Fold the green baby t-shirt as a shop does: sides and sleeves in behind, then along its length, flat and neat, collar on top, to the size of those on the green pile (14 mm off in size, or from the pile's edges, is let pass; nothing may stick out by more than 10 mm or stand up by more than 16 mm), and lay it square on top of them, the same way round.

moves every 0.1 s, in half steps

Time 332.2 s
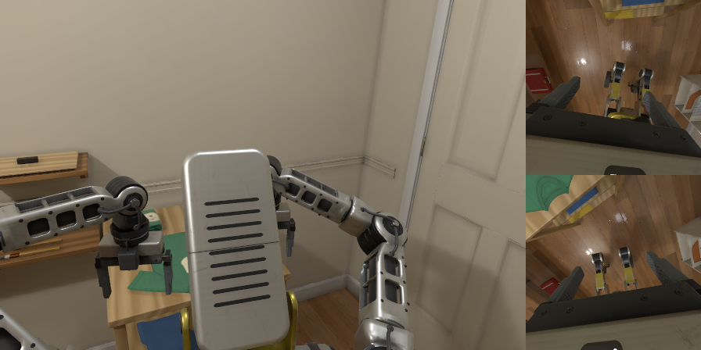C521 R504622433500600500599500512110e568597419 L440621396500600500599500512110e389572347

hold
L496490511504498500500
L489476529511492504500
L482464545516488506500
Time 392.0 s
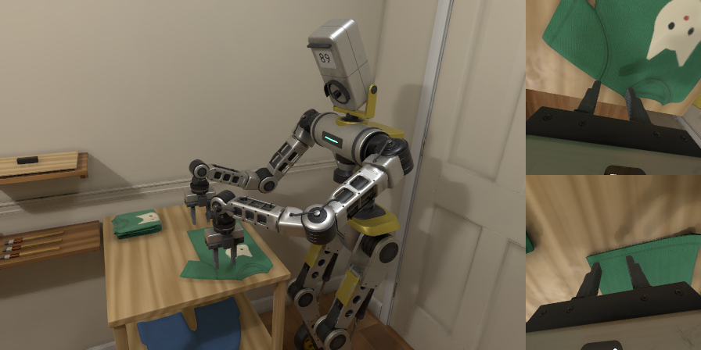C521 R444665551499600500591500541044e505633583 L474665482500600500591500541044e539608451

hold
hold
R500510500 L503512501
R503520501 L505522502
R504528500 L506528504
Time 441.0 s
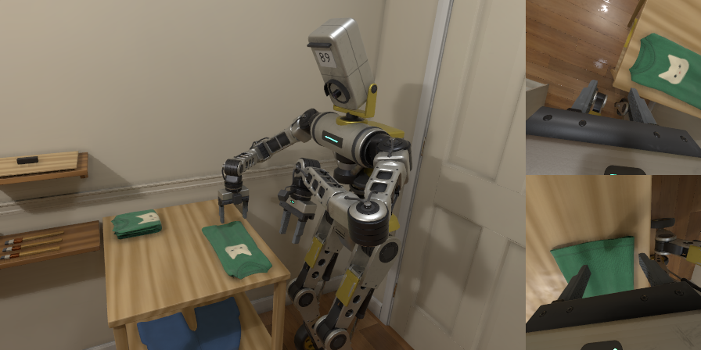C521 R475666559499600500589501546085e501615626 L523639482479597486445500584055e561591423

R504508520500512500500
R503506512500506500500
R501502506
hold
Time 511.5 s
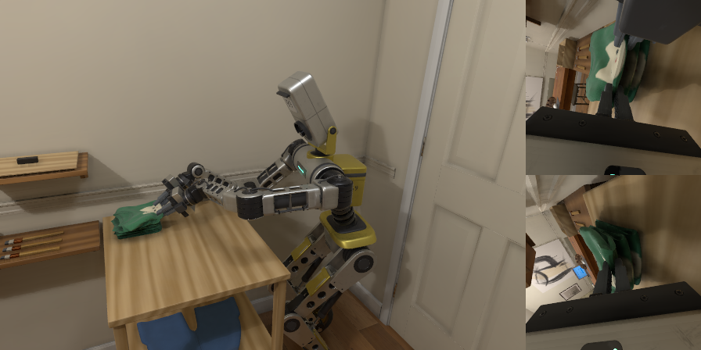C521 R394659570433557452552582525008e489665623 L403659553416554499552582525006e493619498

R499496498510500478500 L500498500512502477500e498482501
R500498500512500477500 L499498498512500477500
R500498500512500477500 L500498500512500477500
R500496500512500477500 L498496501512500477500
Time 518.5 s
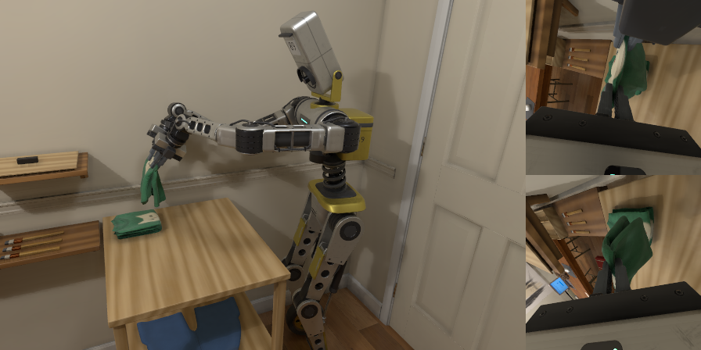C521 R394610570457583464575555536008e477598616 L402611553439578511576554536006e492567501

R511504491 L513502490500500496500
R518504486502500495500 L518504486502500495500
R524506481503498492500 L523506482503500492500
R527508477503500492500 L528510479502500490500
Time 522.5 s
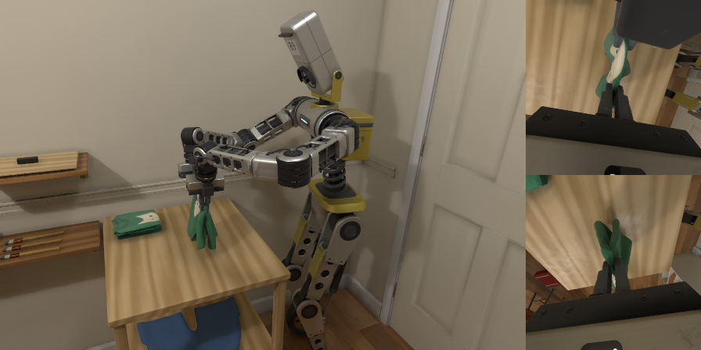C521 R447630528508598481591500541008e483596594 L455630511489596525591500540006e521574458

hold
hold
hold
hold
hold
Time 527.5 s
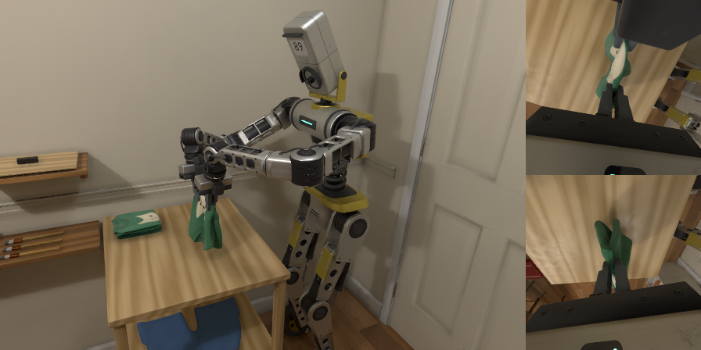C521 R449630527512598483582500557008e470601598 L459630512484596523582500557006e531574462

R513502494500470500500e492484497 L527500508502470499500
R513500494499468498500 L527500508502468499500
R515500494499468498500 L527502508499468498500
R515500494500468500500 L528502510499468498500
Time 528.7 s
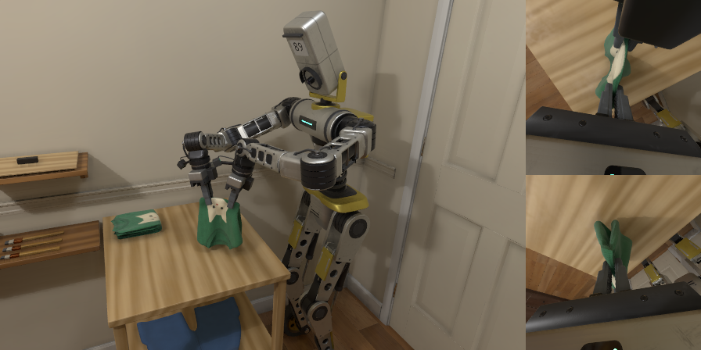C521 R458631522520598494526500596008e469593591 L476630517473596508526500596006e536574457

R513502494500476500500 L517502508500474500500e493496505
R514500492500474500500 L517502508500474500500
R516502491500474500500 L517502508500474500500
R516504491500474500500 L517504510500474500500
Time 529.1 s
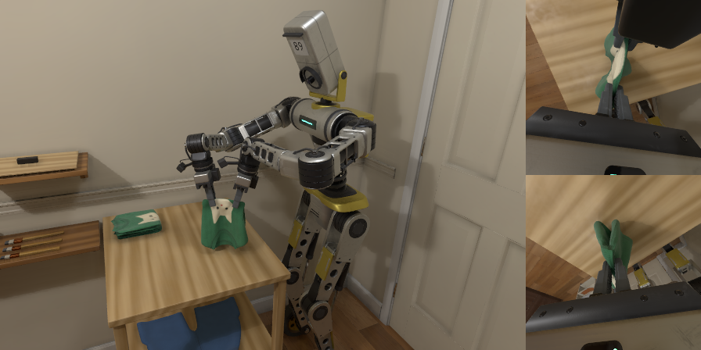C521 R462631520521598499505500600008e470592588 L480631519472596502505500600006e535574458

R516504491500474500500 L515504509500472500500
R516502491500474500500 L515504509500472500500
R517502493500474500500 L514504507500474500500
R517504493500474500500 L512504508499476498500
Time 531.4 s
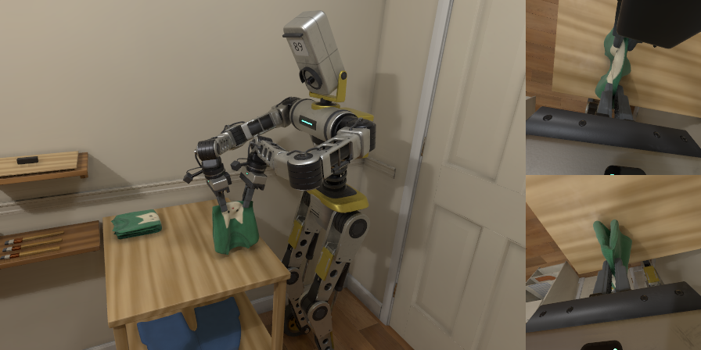C521 R470633516519598509459500591008e473588581 L487633523475596489459500591006e529577463

R500504500500498500500 L500502500
R501508502 L501508502
R499512503 L499512503
R497514503 L499516503
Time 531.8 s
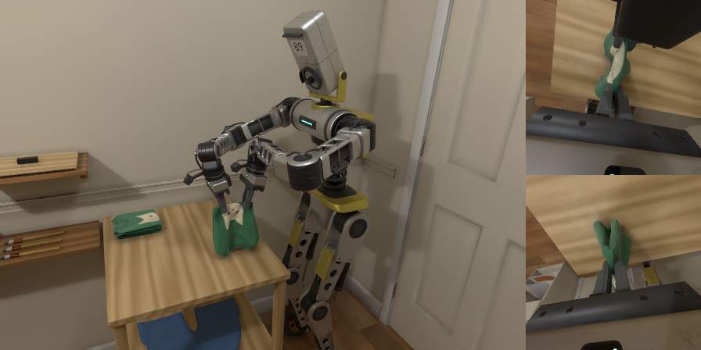C521 R470635516519598509459500591008e473589582 L487635524475596489459500591006e529578464

R498516505 L500516504
R498516505 L498516505
R495514509 L495514509
R493512514 L493512514
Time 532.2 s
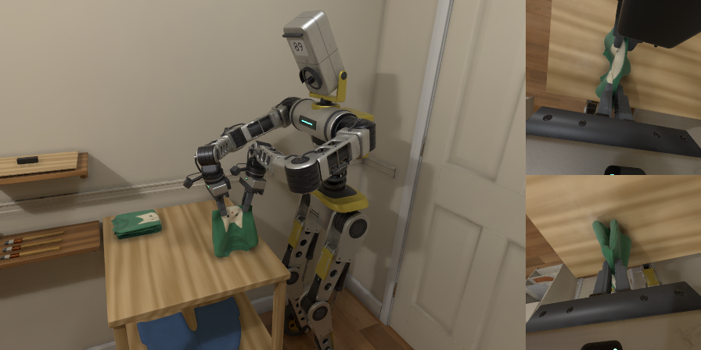C521 R469638518519598509459500591008e473591583 L486638525475596489459500591006e528580465

R493510518 L493510518
R491508519 L493508518
R492508517 L491508515
R496510511 L494510511
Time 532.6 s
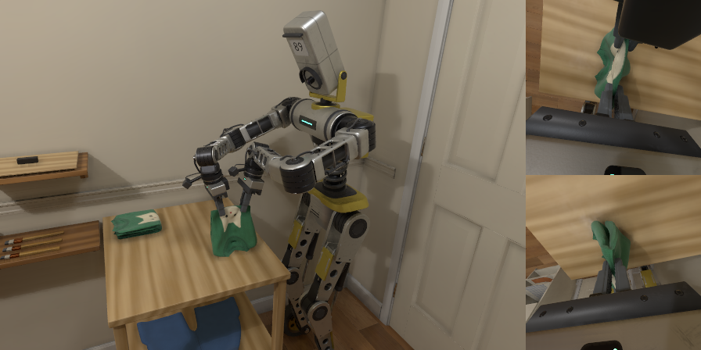C521 R468640522519598509459500591008e471593587 L485640529475596489459500591006e525582468

R497510503 L498510505
R501510497 L501510497
R504510494 L504510494
R503510492 L503510492
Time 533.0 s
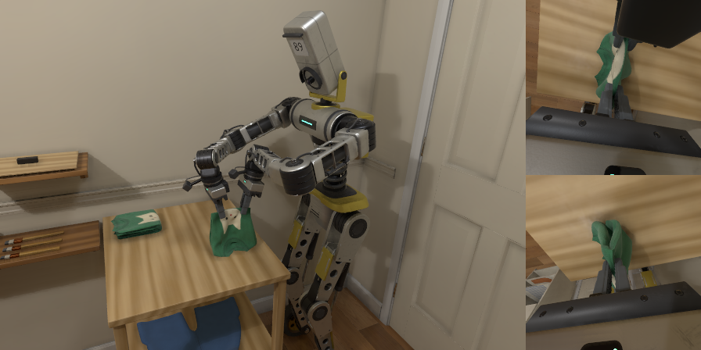C521 R468642521519598509459500591008e471594587 L485642529475596489459500591006e525583468

R503508492 L503508492
R505510491 L505508491
R505510491 L506510489
R504512489 L506512489
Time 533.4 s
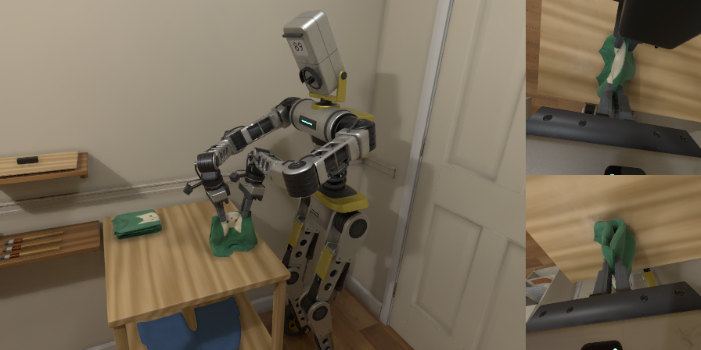C521 R469645519519598509459500591008e473594585 L486644527475596489459500591006e527584467

R505512487 L504514489
R506512489 L504514489
R505510491 L504510489
R502508495 L504506494
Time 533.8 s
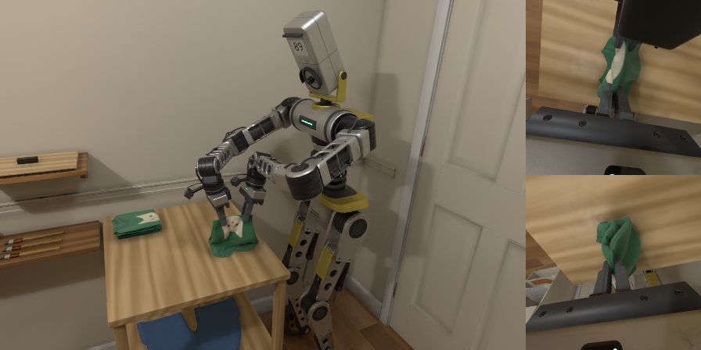C521 R470647517519598509459500591008e475595583 L487647524475596489459500591006e529585465

R501504497
hold
L500500500
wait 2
R500492500 L498492501
R499484503 L499484503502500499500
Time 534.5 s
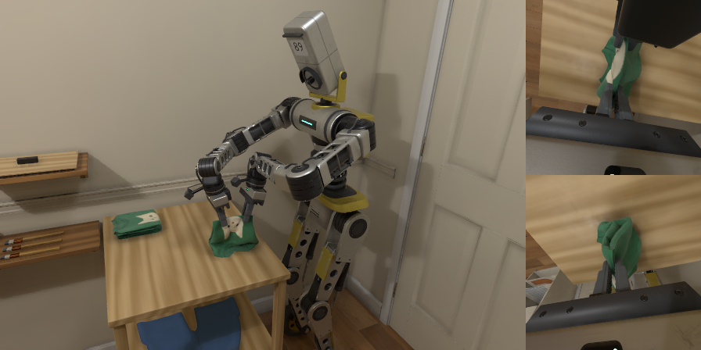C521 R470647517519598509459500591008e475595582 L487647524475596489459500591006e530585465

R496474506501500502500 L498476505503500501500e497482497
R494468507503500503500 L496468506503498501500
R493464509505500502500 L493464509504500500500
R492464512505500502500 L492464512505500502500
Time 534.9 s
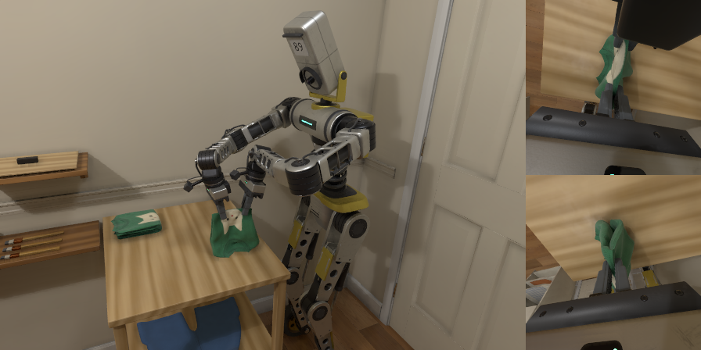C521 R469640518518598511459497591008e473592583 L486640526474596491459497591006e529581465

R490468513505500502500e488476503 L492468512506500504500
R491474515505500502500e487474501 L491474515506500504500
R490482517508500503500e491478504 L490484517508500503500
R488488523511500504500e492482506 L486488523508498503500
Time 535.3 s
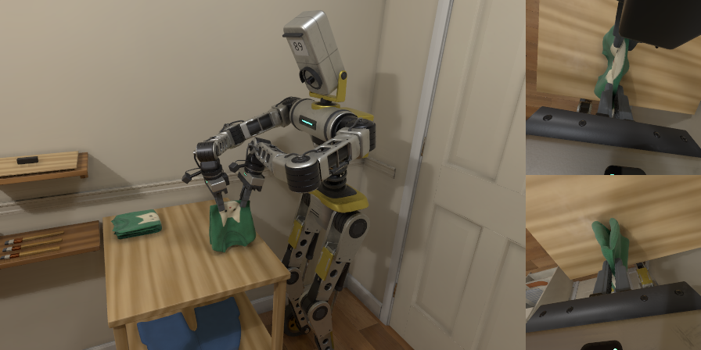C521 R467635521516598515459492591008e471587584 L484635529472596496459492591006e528579465

R483492527511500504500e488478512 L483492527511498504500
R482494529511500504500e486474513 L482494529511500504500
R482494529511500504500e487474514 L481496532511500504500
R483498531509500505500e486476517 L481498532511500504500
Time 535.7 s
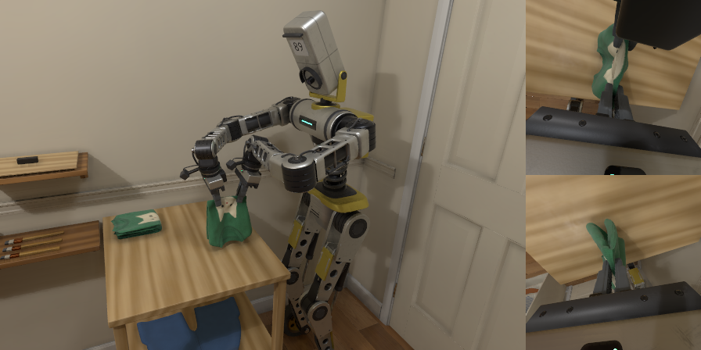C521 R464633527513597522459485590008e468582586 L481633535470595502459485590006e526581468

R483502531508500503500e487480516 L483500531509500505500
R483504531508500503500e488480518 L483504531509500505500
R483508531508500503500e490490513 L485510531508500503500
R482512529508500503500e494502516 L484512529506500504500
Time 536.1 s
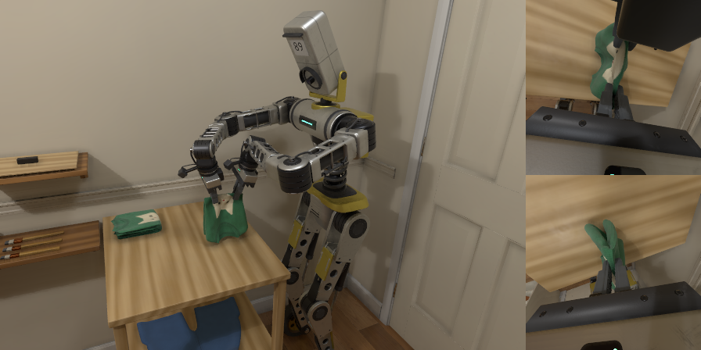C521 R460634535510595529460477589008e465578590 L477634542467594509460477589006e523583471

R486514528e493506518 L486514528504500505500
R488514527503500501500e492504521 L488514527503500503500
R487514525 L487514525
R488516523 L489514524502500499500
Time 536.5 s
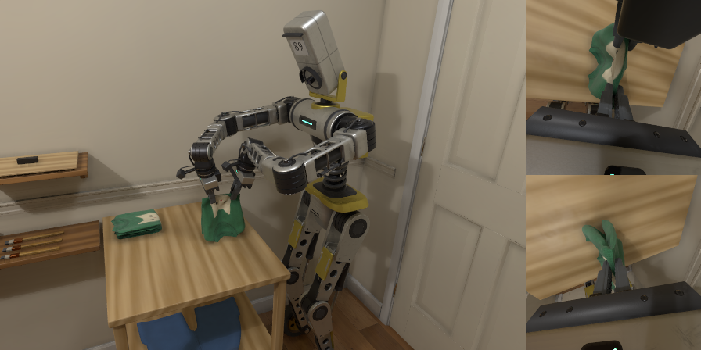C521 R457637541509595531460475588008e464579595 L474637548465593511461474588006e520586476

R490518522 L488516523
R489518524 L488518523
R489518524 L491518524
R490518522 L491518524
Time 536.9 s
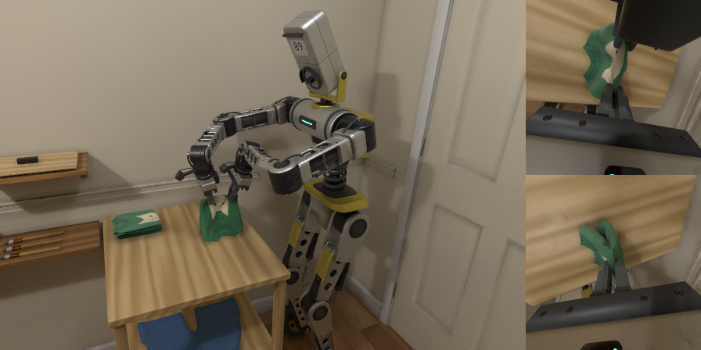C521 R455641545509595531460475588008e462581600 L471641553465593512460474588006e518588480

R491518519 L490518522
R491516519 L491516519
R492514517 L494514516
R493512514 L495512513
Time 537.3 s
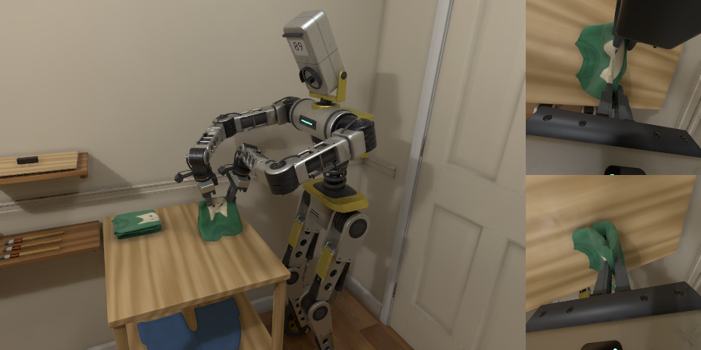C521 R452645550509595531460475588008e462583603 L469645558465593512461474588006e516591485

R496510511 L495510509
R498506505 L496506506
hold
hold
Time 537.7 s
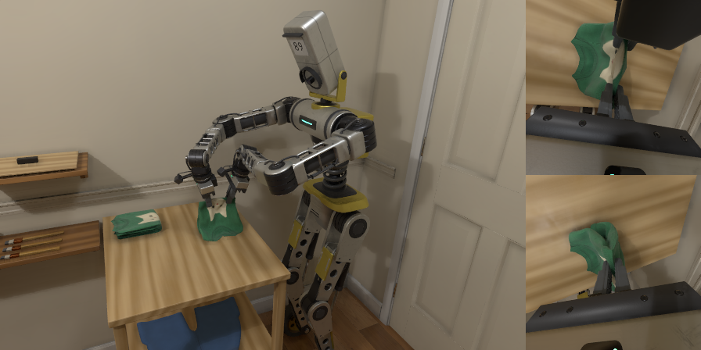C521 R452646552509595531460475588008e462584604 L469646559465593512461474588006e515591487

hold
hold
R500500500 L500500500500500500509
hold
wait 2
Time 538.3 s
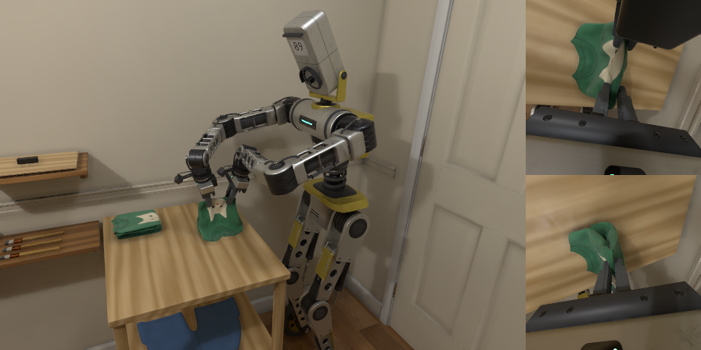C521 R452646552509595531460475588008e462584604 L469646559465593512461474588015e515591487

L500500500500500500516
hold
hold
hold
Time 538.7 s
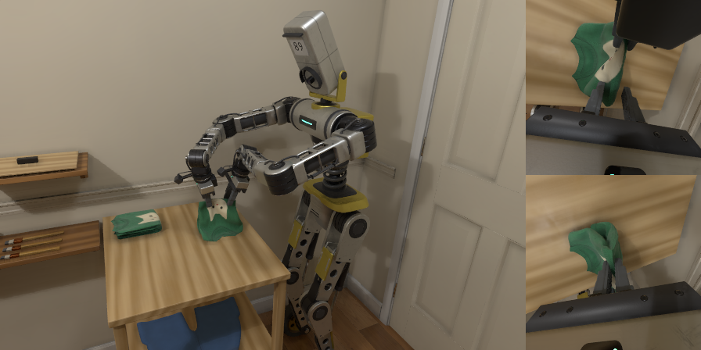C521 R452646552509595531460475588008e462584604 L469646559465593512461474588031e515591487

L504494500
L512486502501498502500
L519474505499498503500e496484495
L528464505497498503500
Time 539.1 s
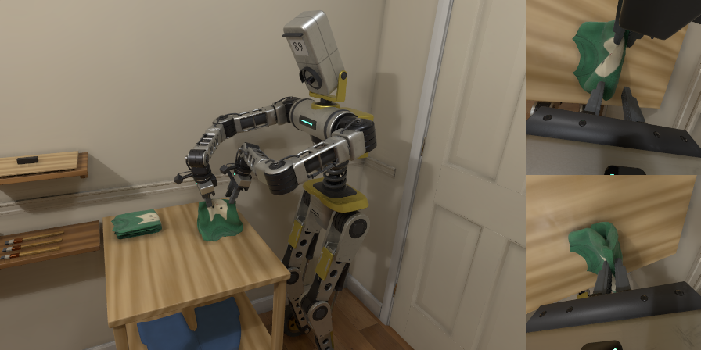C521 R452646552509595531460475588008e462584604 L470644560464593512460474588031e515590486

L530464504497498503505
L524472500
L517482495499502503500
L512492488499506503500
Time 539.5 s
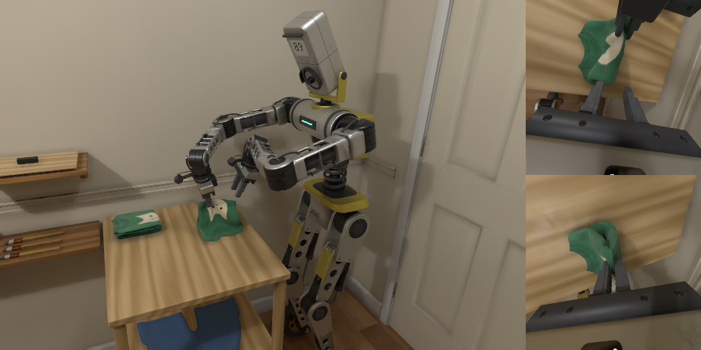C521 R452646552509595531460475588008e462584604 L476637560462592510460474588036e515587484

L511500480499514503500
L511502476499520503500
L512502473501526502505
L514502472501532502500
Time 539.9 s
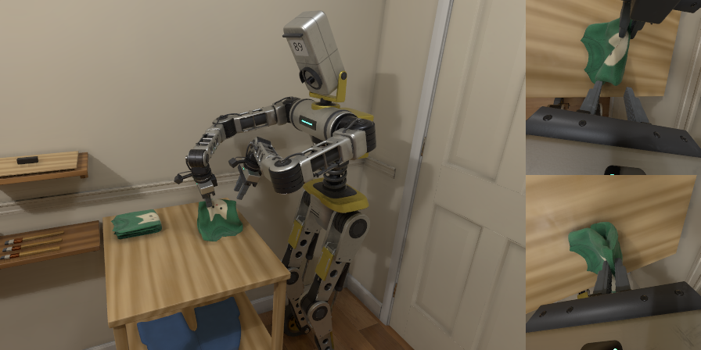C521 R452646552509595531460475588008e462584604 L479637556461591514471474592040e519586477

L515502469499536503505e534484453
L515504469499536503500e535482454
L514504472501536502503
L512504477499534503500
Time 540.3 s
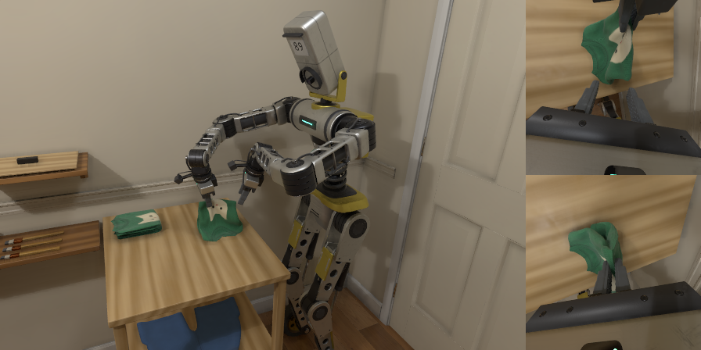C521 R452646552509595531460475588008e462584604 L482638549465590524498474596049e527583467

L508504479497534503505
L503508481497532503500
L498512481498530505505
L497518482496532506500
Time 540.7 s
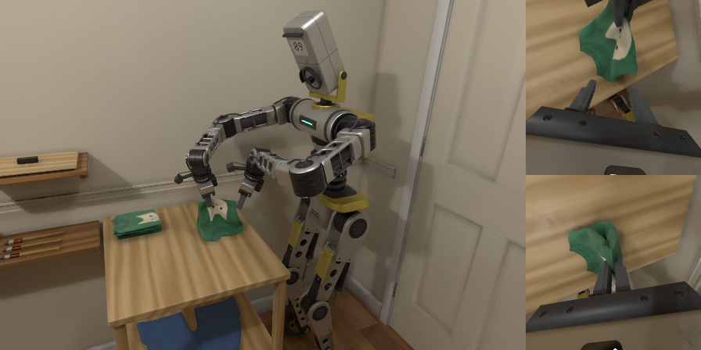C521 R452646552509595531460475588008e462584604 L483639544469590532526476594059e532582462

L494522481494532507505
L491524480493532509500
L489526479493532509505
L486528478492532508500e503494497
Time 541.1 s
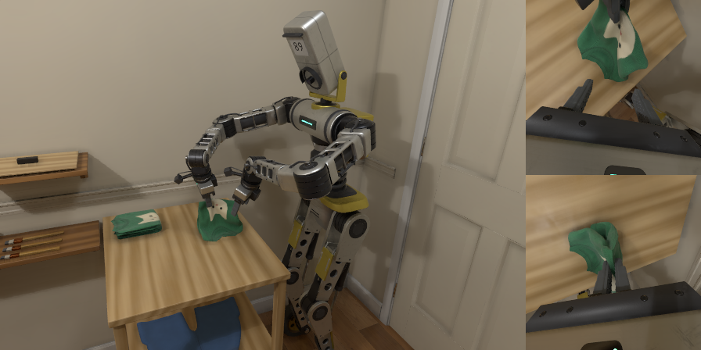C521 R452646552509595531460475588008e462584604 L482644540471589534546481587069e534582460

L485530480492532508505
L485528485493530509500
L486528487493526509503
L486528488494524507500
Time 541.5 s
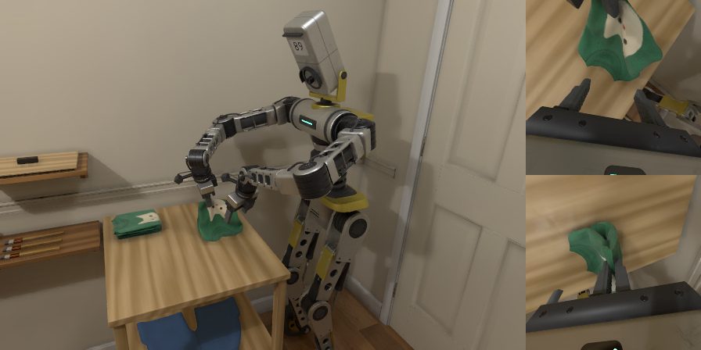C521 R452646552509595531460475588008e462584604 L478651536474589536568490573077e534582461

L488530492496522506500
L486530497496518506500
L484532503495518504504
L484534509495518504500
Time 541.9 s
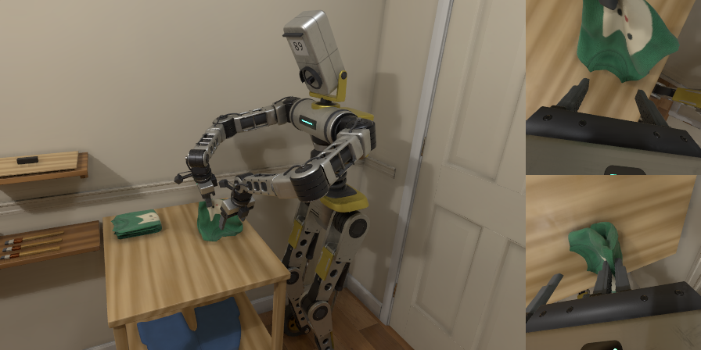C521 R452646552509595531460475588008e462584604 L475657535476590537578495563081e532585463

L483534512496516506500
L483532512498514505500
L485526511499512503500
L490518507498508501500
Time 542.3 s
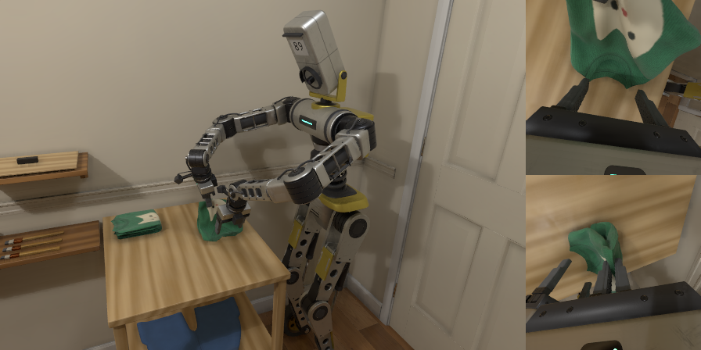C521 R452646552509595531460475588008e462584604 L471665538478590538585499552081e529589467

L493510505498504501506
hold
L500500500501500502497
hold
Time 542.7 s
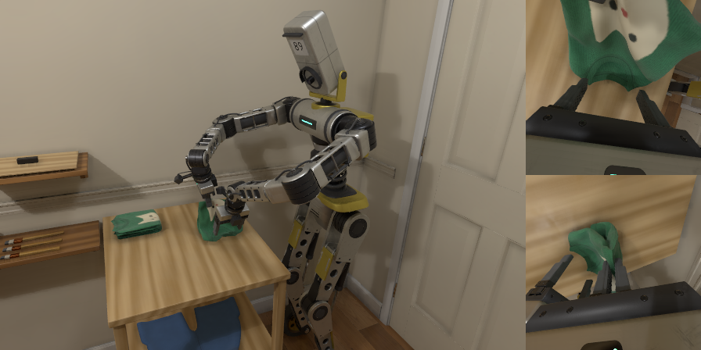C521 R452646552509595531460475588008e462584604 L470666538478590538586500550084e528590468

hold
hold
hold
L497506503
L495510509
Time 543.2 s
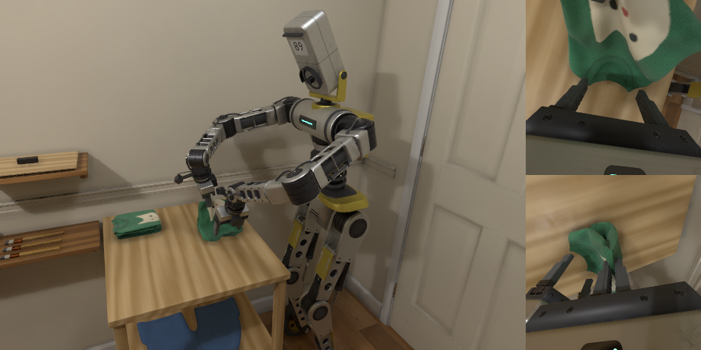C521 R452646552509595531460475588008e462584604 L470666539478590538586500550084e528590469

L494514511499502498500
L494516511
L492518512e487504514
L493516514
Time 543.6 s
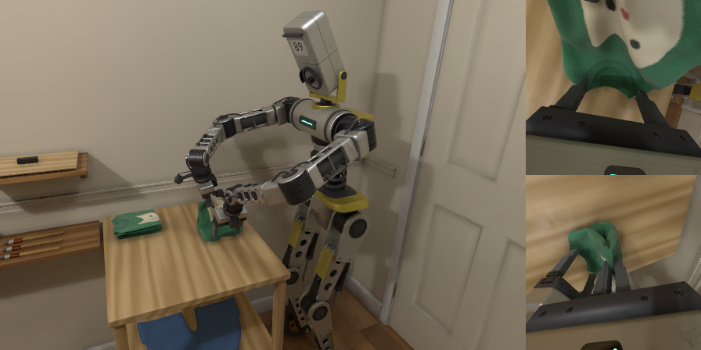C521 R452646552509595531460475588008e462584604 L469671542479590538587500550084e525592472

L494514511498500501500
L495512509498502501500
hold
L498502501
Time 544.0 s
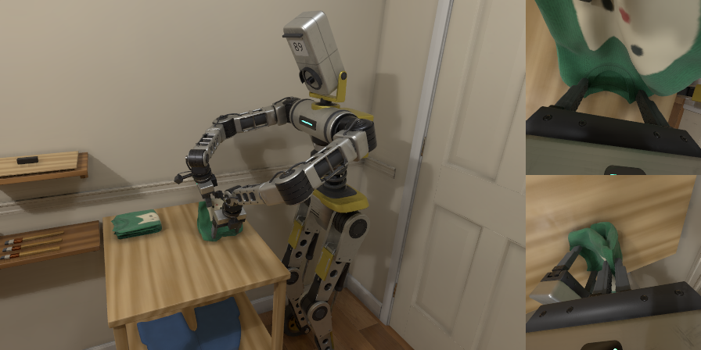C521 R452646552509595531460475588008e462584604 L468672543479590538587500549084e524593474

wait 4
L501502502
hold
hold
hold
L500502500
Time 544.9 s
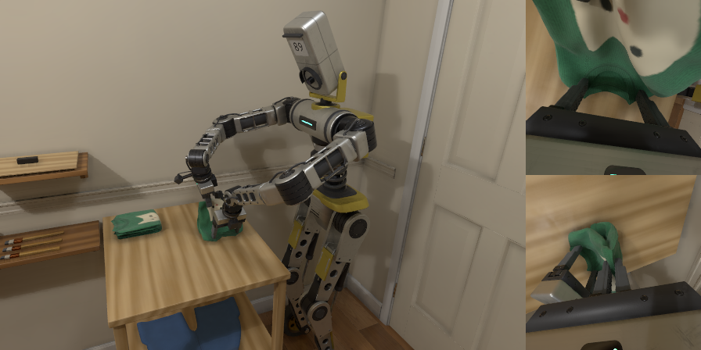C521 R452646552509595531460475588008e462584604 L468673543479590538587500549084e524593475

hold
hold
L498500501
hold
hold
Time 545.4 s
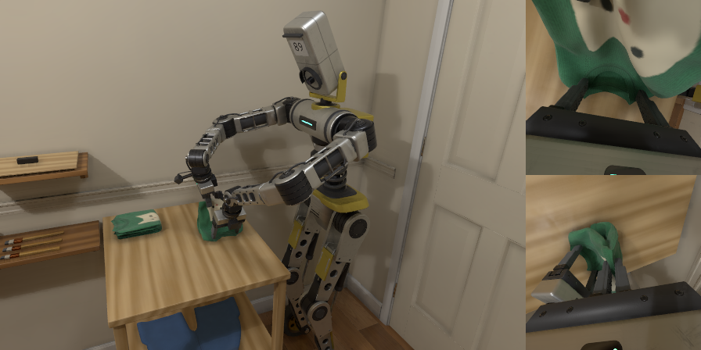C521 R452646552509595531460475588008e462584604 L467673543479590538587500549084e524593475

hold
R500496500
R500492500
R498488501
R499488503
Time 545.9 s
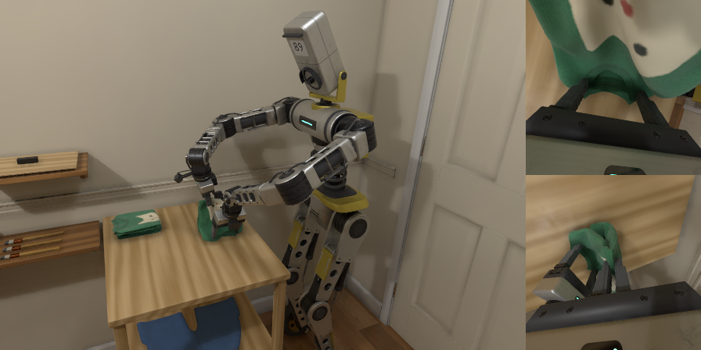C521 R452645552509595531460475588008e461583605 L467673543479590538587500549084e524593475

R501486502503500501500
R500486500
R500486500
R500486500
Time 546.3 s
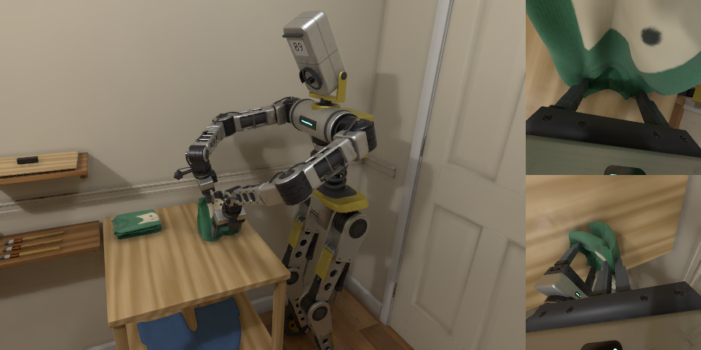C521 R452642552508594532460474588008e461582605 L467673543479590538587500549084e524593475

R500488500
R500490500
hold
R500498500
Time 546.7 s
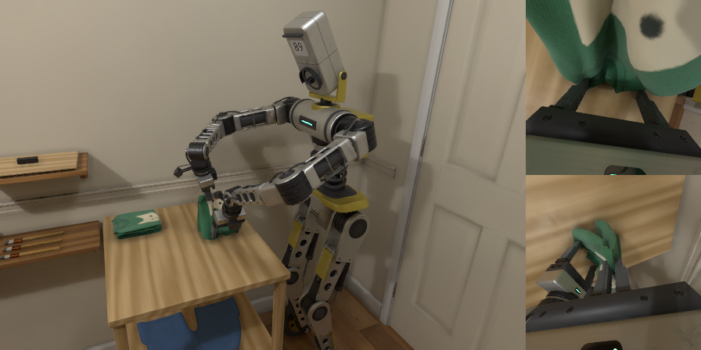C521 R452640552508594532460474588008e461581605 L467673543479590538587500549084e524593475

hold
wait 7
L500502500
hold
L501502502
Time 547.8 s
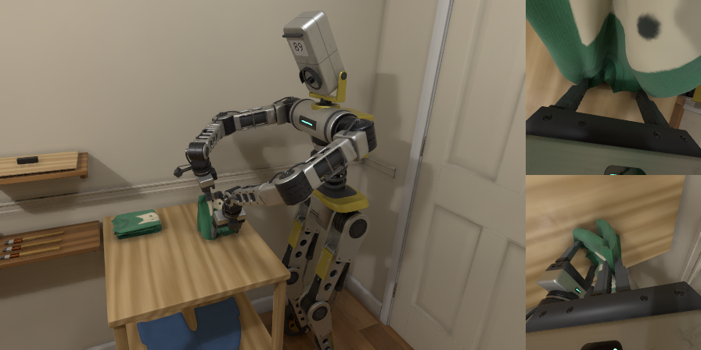C521 R452640552508594532460474588008e461581605 L467673544479590538587500549084e524593475

hold
L500502500
L500502500
hold
L500502500
hold
hold
L500504500
hold
L500502500
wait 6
R501502497 L502502499
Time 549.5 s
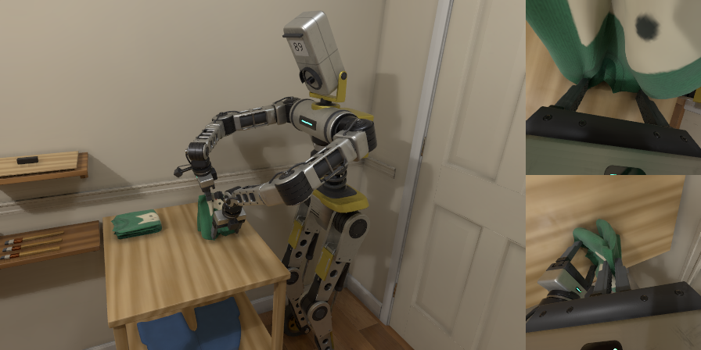C521 R452640552508594532460474588008e461581605 L467673544478590537587501549084e524594475

R503504492 L503502497
R506506489 L503504492
R507506486e503496488 L505504487
R508506483497500499500 L510504483
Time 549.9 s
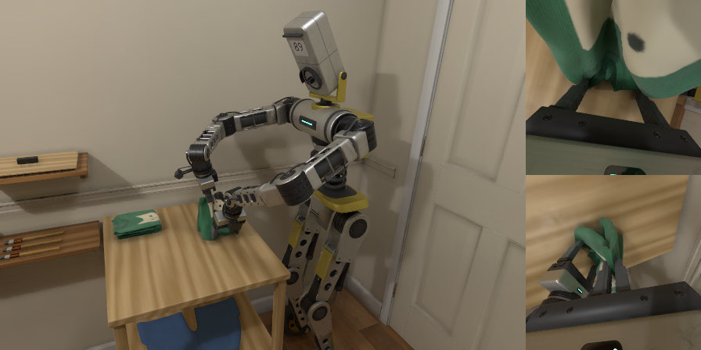C521 R453641550508594532460474588008e462581602 L468674543478590538587501549084e525593474

R507506482 L512504477
R509508481 L512504473
R508506479497500499500 L513504470
R507506482 L515504469
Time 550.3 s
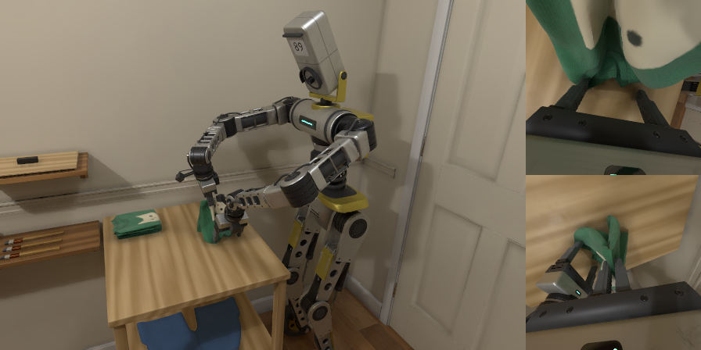C521 R455642545509595530460476588008e463582599 L470674537478590538587501549084e528593470

R508508483497500499500 L515504469
R508508483497500499500 L515502469
R506508484497500497500 L515502469
R506510484 L516504471
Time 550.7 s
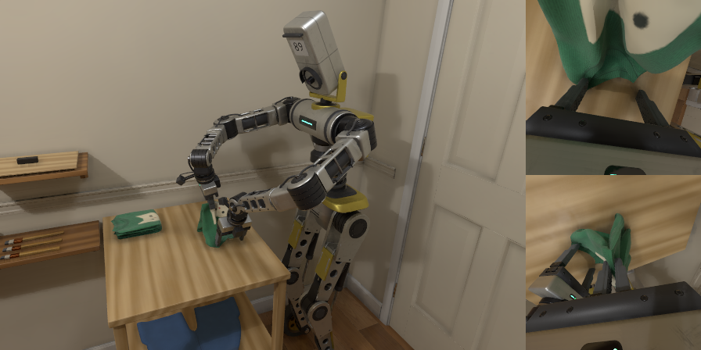C521 R456644542510595528460478589008e464583597 L473674531478590538587501549084e532592466

R506510484496500500500 L514504472
R506510484496500500500 L514504472
R507510486497500497500 L514502472
R507510486497500497500 L514502472e512492488
